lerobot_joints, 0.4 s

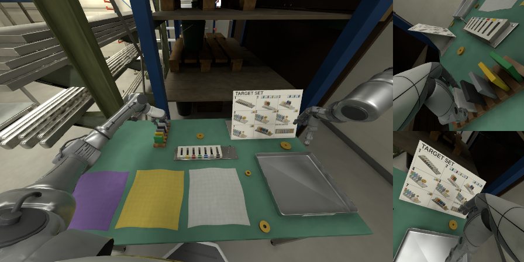R joints 68 86 -61 111 -111 66 -124, 594 -344 253, 0 0 -100, 99 -14 0, 104, tips 9 -10 133, 25 112 135, 7 113 135, -11 113 131. L joints 40 46 -23 79 81 -71 -65, 731 347 66, 25 5 -97, -21 98 -1, 28, tips 13 -19 134, 16 -79 136, 7 -47 73, -11 -44 65. Torso joints 732. Base. Head 10 44. Camera 137 14 634, 71 13 -70, 18 -98 0
{"right_j1.pos": 68.4, "right_j2.pos": 86.3, "right_j3.pos": -61.4, "right_j4.pos": 111.3, "right_j5.pos": -111.0, "right_j6.pos": 65.8, "right_j7.pos": -124.4, "right_grip.pos": 100, "right_thumb_x.pos": 8.8, "right_thumb_y.pos": -10.0, "right_thumb_z.pos": 133.1, "right_index_x.pos": 24.9, "right_index_y.pos": 112.2, "right_index_z.pos": 134.9, "right_middle_x.pos": 6.5, "right_middle_y.pos": 112.7, "right_middle_z.pos": 135.3, "right_ring_x.pos": -11.4, "right_ring_y.pos": 113.1, "right_ring_z.pos": 131.3, "left_j1.pos": 39.7, "left_j2.pos": 45.8, "left_j3.pos": -22.9, "left_j4.pos": 78.5, "left_j5.pos": 81.0, "left_j6.pos": -71.5, "left_j7.pos": -65.2, "left_grip.pos": 27, "left_thumb_x.pos": 13.3, "left_thumb_y.pos": -18.5, "left_thumb_z.pos": 133.8, "left_index_x.pos": 16.5, "left_index_y.pos": -78.8, "left_index_z.pos": 135.6, "left_middle_x.pos": 6.6, "left_middle_y.pos": -47.0, "left_middle_z.pos": 73.3, "left_ring_x.pos": -10.6, "left_ring_y.pos": -43.6, "left_ring_z.pos": 64.9, "t1.pos": 731.5, "forward.pos": 0.0, "left.pos": 0.0, "turn_left.pos": 0.0, "pan.pos": 10.1, "tilt.pos": 44.0}

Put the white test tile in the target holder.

{"right_j1.pos": 68.4, "right_j2.pos": 86.3, "right_j3.pos": -61.4, "right_j4.pos": 111.3, "right_j5.pos": -111.0, "right_j6.pos": 65.8, "right_j7.pos": -124.4, "right_grip.pos": 100, "right_thumb_x.pos": 8.8, "right_thumb_y.pos": -9.9, "right_thumb_z.pos": 133.1, "right_index_x.pos": 24.9, "right_index_y.pos": 112.2, "right_index_z.pos": 134.9, "right_middle_x.pos": 6.5, "right_middle_y.pos": 112.7, "right_middle_z.pos": 135.4, "right_ring_x.pos": -11.4, "right_ring_y.pos": 113.0, "right_ring_z.pos": 131.4, "left_j1.pos": 40.3, "left_j2.pos": 46.7, "left_j3.pos": -22.5, "left_j4.pos": 79.8, "left_j5.pos": 81.3, "left_j6.pos": -72.6, "left_j7.pos": -63.8, "left_grip.pos": 13, "left_thumb_x.pos": 15.2, "left_thumb_y.pos": -39.6, "left_thumb_z.pos": 129.9, "left_index_x.pos": 18.6, "left_index_y.pos": -58.6, "left_index_z.pos": 131.1, "left_middle_x.pos": 6.6, "left_middle_y.pos": -47.1, "left_middle_z.pos": 68.4, "left_ring_x.pos": -10.6, "left_ring_y.pos": -44.8, "left_ring_z.pos": 60.9, "t1.pos": 731.6, "forward.pos": 0.1, "left.pos": 0.0, "turn_left.pos": 0.0, "pan.pos": 10.1, "tilt.pos": 44.2}
